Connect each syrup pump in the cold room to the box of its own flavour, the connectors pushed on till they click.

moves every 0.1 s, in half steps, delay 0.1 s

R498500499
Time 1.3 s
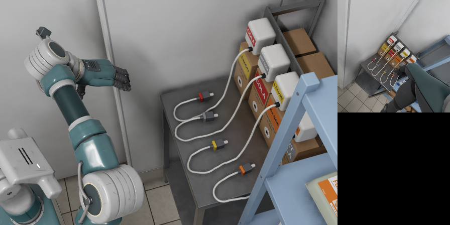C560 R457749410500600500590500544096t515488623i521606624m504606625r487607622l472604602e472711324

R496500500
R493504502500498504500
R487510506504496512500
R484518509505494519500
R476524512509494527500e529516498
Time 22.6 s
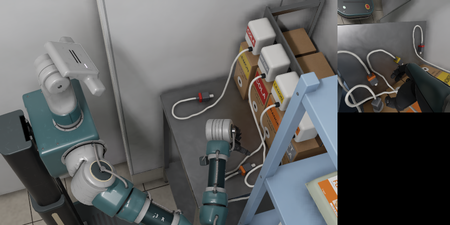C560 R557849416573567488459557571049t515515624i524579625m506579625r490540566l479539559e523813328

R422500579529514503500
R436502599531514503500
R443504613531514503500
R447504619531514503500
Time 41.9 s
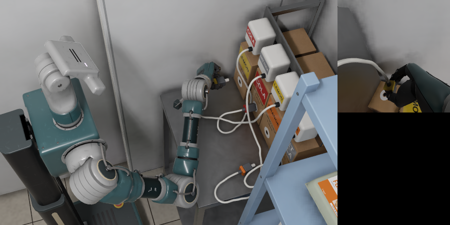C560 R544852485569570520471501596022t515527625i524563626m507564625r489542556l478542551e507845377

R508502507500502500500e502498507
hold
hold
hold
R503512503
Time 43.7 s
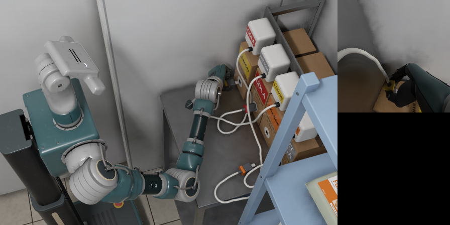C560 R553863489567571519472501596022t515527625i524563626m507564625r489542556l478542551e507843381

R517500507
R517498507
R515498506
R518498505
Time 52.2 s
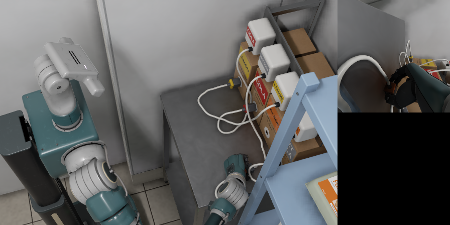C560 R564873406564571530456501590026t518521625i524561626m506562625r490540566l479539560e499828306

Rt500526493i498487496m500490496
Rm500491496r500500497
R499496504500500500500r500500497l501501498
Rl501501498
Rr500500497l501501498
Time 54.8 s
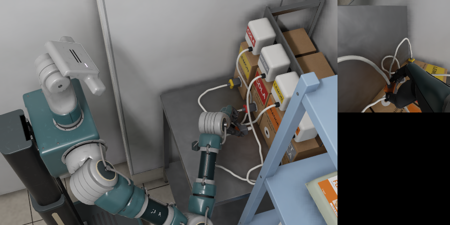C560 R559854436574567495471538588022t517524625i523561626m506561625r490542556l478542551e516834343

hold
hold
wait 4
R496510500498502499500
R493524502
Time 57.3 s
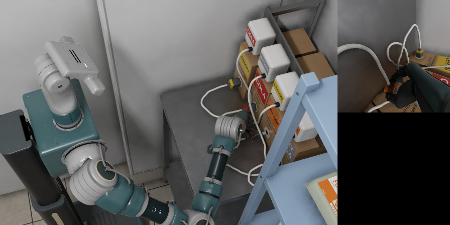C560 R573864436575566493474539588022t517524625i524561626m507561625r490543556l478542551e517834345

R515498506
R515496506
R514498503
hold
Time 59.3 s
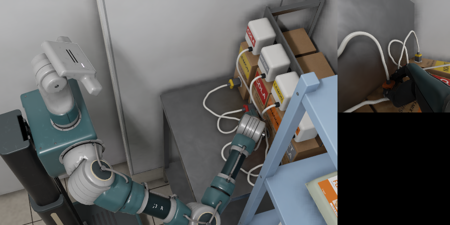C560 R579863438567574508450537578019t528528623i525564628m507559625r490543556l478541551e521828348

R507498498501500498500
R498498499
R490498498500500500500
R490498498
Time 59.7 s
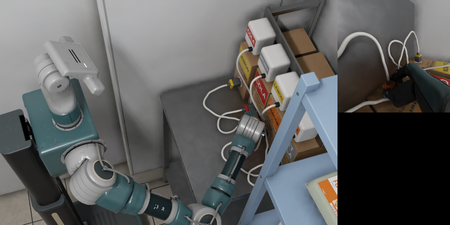C560 R579863438567574509450536578019t527527623i525563628m507558626r490543556l478541551e521829347

Ri490459478m497469479
R492498499
hold
Rt500558463i491462480
R494498500t499550475i494471487m499480488r500500502l501500501
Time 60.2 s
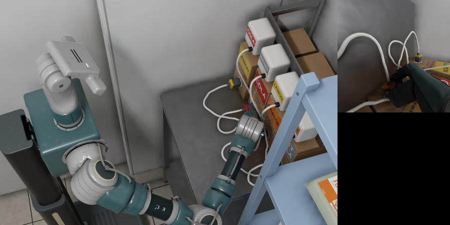C560 R578863438567573509450537578019t526526624i525563627m506558626r490543556l478541551e521829346

Rt491518496i498495496m500502497r500498506l501499503
R496498500500500500500t490493500i499513498m501518499r500498505l501497506
Rt489489500i500515498m501520500r500498507l501498507
R490492503t489487499i500514498m501518500l500499506
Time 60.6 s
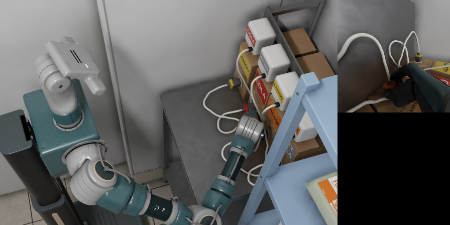C560 R578863437568573508450537579029t521524624i524570626m506568624r490541561l479539555e521829346

R488484498t492489499i500506499m500507500l500500505
R480468490i500501500m500501500r500500502
R470454484503502499500i500498501m500498501r500500501
R450446479505508498500
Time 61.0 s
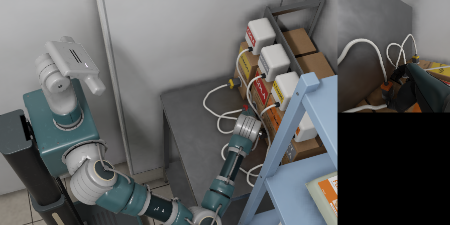C560 R575859436567573509450536579052t511512623i524579625m506579625r490540566l479539561e521828345

R432444476509512499500t503503501
R412446472513518499500t504504501l500500499
R400452470516522498500
R402458470514522497500l500500498
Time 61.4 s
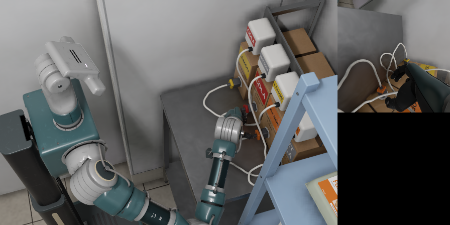C560 R561847431569572508459530586048t514514624i524578626m506578626r490540566l479539561e518828335

R414466477514518497500t501501500l500500499
R439476485510514497500
R462486492506508500500
R482492497502504501500
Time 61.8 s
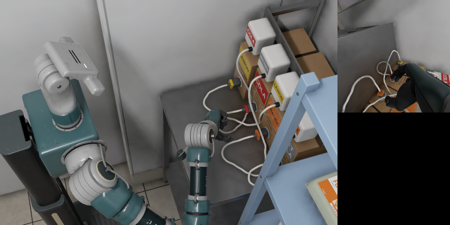C560 R545840426572569505471523593047t515515624i524578626m506578626r490540566l479539560e513830328

hold
hold
hold
hold
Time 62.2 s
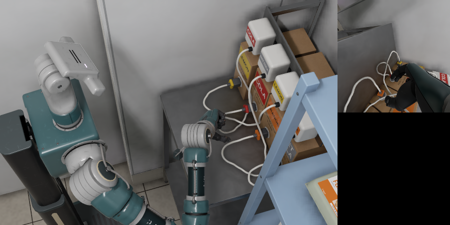C560 R544840426572570505472522593047t515516624i524578626m506578626r490540566l479539560e513831328

hold
hold
hold
hold
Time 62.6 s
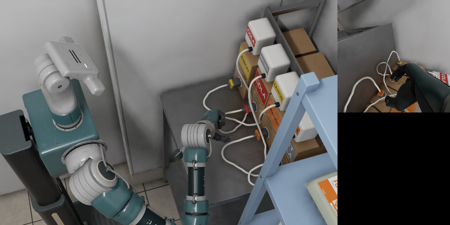C560 R544840426572570505472522593047t515516624i524578626m506578626r490540566l479539560e513830328

hold
hold
hold
hold
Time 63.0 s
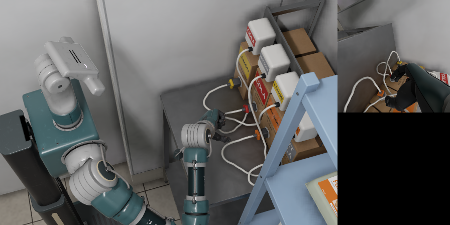C560 R544840426572570505472522593047t515516624i524578626m506578626r490540566l479539560e513830328

done
